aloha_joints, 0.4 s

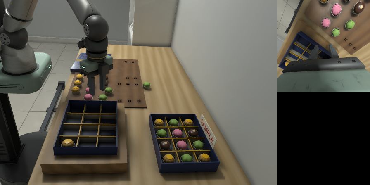R joints 19 27 -26 100 14 56 -6, 433 -326 104, 0 0 -100, 70 71 0, 37. Torso joints 447. Base. Camera 489 -1022 528, 12 84 -52, 99 -9 8
[0.336, 0.475, -0.462, 1.752, 0.245, 0.971, -0.111, 0.33, 0.447, 0.000, 0.000, 0.000]

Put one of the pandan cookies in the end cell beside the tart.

[0.233, 0.472, -0.432, 1.861, 0.251, 0.865, -0.007, 0.33, 0.447, 0.000, 0.000, 0.000]
